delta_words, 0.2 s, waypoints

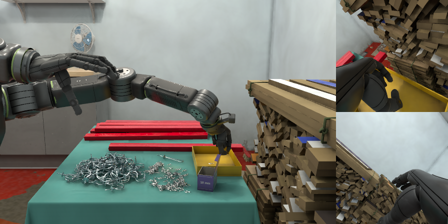R -135 91 605, 68 73 -2, 73 -68 -2, 81, tips 13 -10 103, 18 89 104, 3 90 105, -11 90 102, -24 88 86. L 183 343 978, 16 98 -7, -46 1 -89, 9, tips 14 -24 90, 15 -54 91, 5 -37 62, -8 -34 55, -18 -33 50. Camera 1103, 0 21 98, 100 0 0

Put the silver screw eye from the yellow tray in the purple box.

R right 0t500500500i500500500m500500500r500500500l500500500 L left 43 down 10 away 3 cw 7 tipleft 1 open 1t500500501i500499501m500500501r500500501l500500500
